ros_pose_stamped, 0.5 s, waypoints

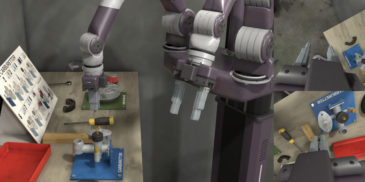R 466 -128 1000, -1 0 -100, 70 71 -1, 8. L 442 324 1153, 39 14 -91, 34 -94 0, 49. Base. Camera 1027 1010 1583, -50 -77 -39, -84 54 0
right_pose: {position: {x: 0.4658, y: -0.1280, z: 1.0004}, orientation: {x: -0.380, y: -0.925, z: 0.004, w: 0.003}}
right_gripper: {position: 0.0077}
left_pose: {position: {x: 0.4420, y: 0.3238, z: 1.1532}, orientation: {x: -0.963, y: -0.167, z: -0.210, w: 0.035}}
left_gripper: {position: 0.0491}
base: {forward: 0.0000, left: 0.0000, turn_left: 0.000}

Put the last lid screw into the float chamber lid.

right_pose: {position: {x: 0.4320, y: -0.0786, z: 0.9544}, orientation: {x: 0.011, y: -1.000, z: -0.001, w: 0.003}}
right_gripper: {position: 0.0000}
left_pose: {position: {x: 0.4423, y: 0.3239, z: 1.1531}, orientation: {x: -0.963, y: -0.167, z: -0.211, w: 0.034}}
base: {forward: 0.0000, left: 0.0001, turn_left: 0.000}
